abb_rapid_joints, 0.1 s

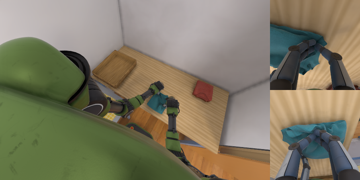R joints -23 -3 93 -17 -53 -144, 487 -62 45, 0 11 -99, -100 10 1, 0, tips 0 -6 147, 12 5 149, -12 5 147. L joints -19 12 73 -14 -46 -148, 580 58 27, 0 -11 -99, 100 8 -1, 0, tips 0 8 147, 12 -7 148, -12 -8 148. Torso joints 738. Base. Camera 86 35 924, 38 25 -89, 55 -84 0
T_ROB_R: MoveAbsJ [-22.8,-2.6,92.9,-16.5,-53.4,-143.9], vmax, fine, tool0;
T_ROB_R: g_MoveTo 0.0;
T_ROB_R: Set_thumb [0.0,-6.2,146.6];
T_ROB_R: Set_index [11.5,4.7,148.6];
T_ROB_R: Set_middle [-11.5,4.6,147.3];
T_ROB_L: MoveAbsJ [-18.7,11.8,72.6,-14.2,-46.4,-148.2], vmax, fine, tool0;
T_ROB_L: g_MoveTo 0.0;
T_ROB_L: Set_thumb [0.0,7.6,146.9];
T_ROB_L: Set_index [11.5,-6.5,147.9];
T_ROB_L: Set_middle [-11.5,-8.0,147.7];
Set_torso [738.1];
Set_base [0.0,0.0,0.0];

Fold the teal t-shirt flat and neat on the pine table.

T_ROB_R: MoveAbsJ [-22.8,-2.5,93.1,-16.4,-53.6,-144.0], vmax, fine, tool0;
T_ROB_R: g_MoveTo 0.5;
T_ROB_R: Set_thumb [0.0,5.4,140.6];
T_ROB_R: Set_index [11.5,-6.8,143.1];
T_ROB_R: Set_middle [-11.5,-3.9,143.3];
T_ROB_L: MoveAbsJ [-18.7,11.7,73.0,-14.1,-46.6,-148.3], vmax, fine, tool0;
T_ROB_L: Set_thumb [0.0,3.7,145.5];
T_ROB_L: Set_index [11.5,-0.5,146.8];
T_ROB_L: Set_middle [-11.5,-2.4,146.4];
